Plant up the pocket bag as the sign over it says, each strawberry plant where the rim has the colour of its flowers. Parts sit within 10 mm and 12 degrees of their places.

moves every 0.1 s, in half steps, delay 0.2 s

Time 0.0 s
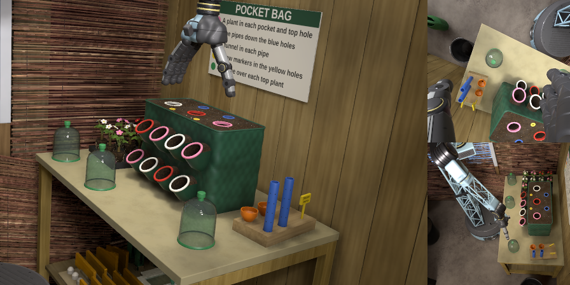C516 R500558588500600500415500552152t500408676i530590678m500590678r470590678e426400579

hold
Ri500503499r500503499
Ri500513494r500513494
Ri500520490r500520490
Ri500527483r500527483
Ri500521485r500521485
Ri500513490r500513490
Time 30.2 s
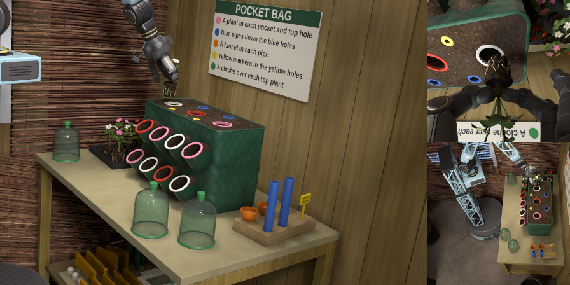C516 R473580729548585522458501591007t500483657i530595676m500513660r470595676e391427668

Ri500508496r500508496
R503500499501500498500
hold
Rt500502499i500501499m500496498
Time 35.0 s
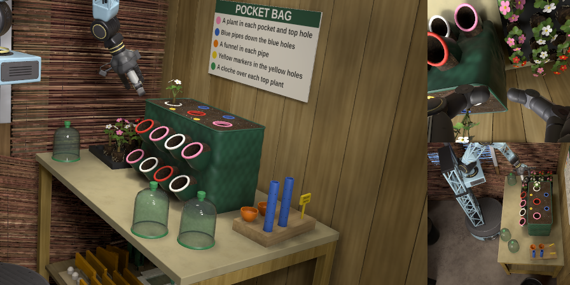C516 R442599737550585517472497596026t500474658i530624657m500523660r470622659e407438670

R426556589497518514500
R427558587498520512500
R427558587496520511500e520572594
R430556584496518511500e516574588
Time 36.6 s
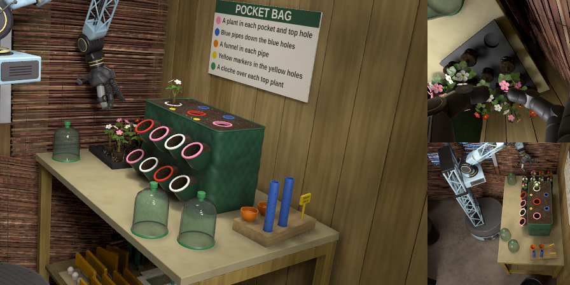C516 R407626778534594499505500600026t500474658i530621660m500523660r470622659e415470716

R497574501i500507494e513558534
R499586504e514570539
R500588506e515572537
R504578512i500506494e511568534
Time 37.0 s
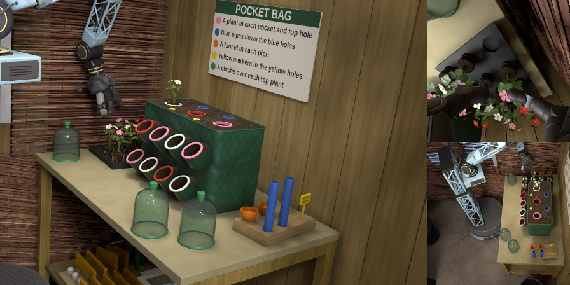C516 R407635778534594498505500600026t500474658i530622659m500523660r470622659e417477720

R515568518i500507493e510560527
R532550528i500508492e509548518
R545534535t500502500i500506495m500498500r500503498e512538508
R547518529i500502498m500497499r500502498e513524500
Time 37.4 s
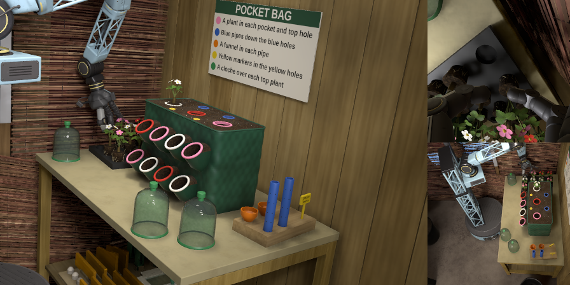C516 R409651780534594498506500600026t500474658i530622659m500523660r470622659e420490726

R540508518t500503499i500496504m500495498r500498502e513516494
R533502509t500503499i500493506m500495498r500493506
R527500503t500503499i500492506m500495498
R517500500t500500501i500504496m500501502r500504497
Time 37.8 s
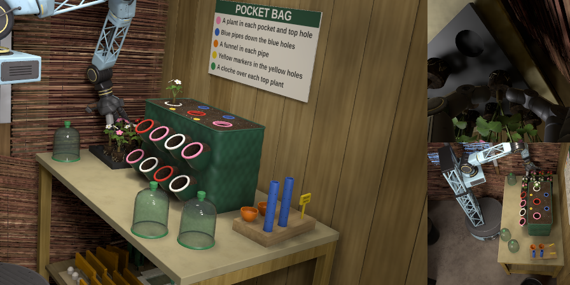C516 R418656785534594498504501600021t500476658i530623658m500521659r470623658e422496727

Rt500499501m500502502
Rt500501500i500505496m500498500r500504497
Rt500501500i500503497m500499500r500502498
Rt500505500m500496500r500501499
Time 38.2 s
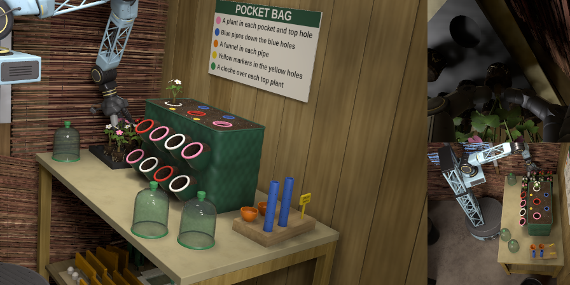C516 R421656785534594498504500600018t500477658i530621659m500519660r470622659e424496726

Rt500505500m500496501
Rt500505500m500496500
Rt500504500m500495500
Rt500499500i500500501m500499499
